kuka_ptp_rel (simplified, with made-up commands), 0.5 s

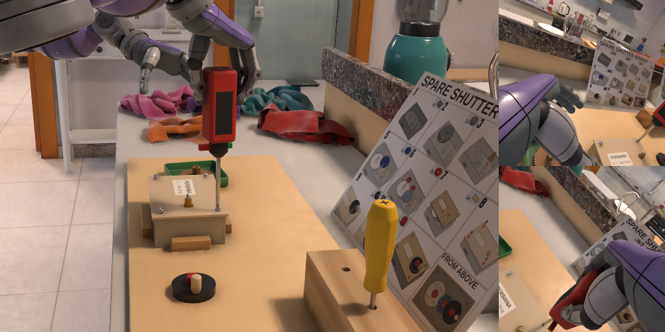R joints 142 36 -93 105 -98 70 -131, 545 -41 246, -1 -1 -100, 91 40 -2, 34, tips 23 21 124, 20 72 126, 4 69 125, -13 66 121. L joints 39 77 -3 115 112 -41 33, 493 231 199, 0 -84 -54, -100 0 -1, 85, tips 15 3 125, 21 -96 126, 4 -97 125, -12 -98 122. Torso joints 355. Base. Camera 414 -905 445, 19 92 -33, 98 -19 3

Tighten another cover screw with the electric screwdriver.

R: PTP_REL {A1 1.91, A2 -5.92, A3 -0.99, A4 -1.51, A5 -3.16, A6 5.55, A7 14.45}
R: GRIP(19.4)
R: SET_thumb({thumb_x -2.8, thumb_y -0.4, thumb_z 0.2})
R: SET_ring({ring_x 0.3, ring_y -1.0, ring_z 0.0})
L: PTP_REL {A1 -0.09, A2 0.01, A3 0.09, A4 -0.02, A5 0.05, A6 0.00, A7 -0.06}
L: GRIP(84.3)
